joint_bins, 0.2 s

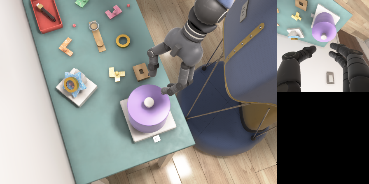R joints 132 9 -80 136 -68 6 93, 421 213 288, 37 38 -85, -71 70 0, 41, tips 0 -32 177, 15 31 178, -15 31 178. Torso joints 515. Camera 472 556 1202, 1 -31 -95, -100 -4 0

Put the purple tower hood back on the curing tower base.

done
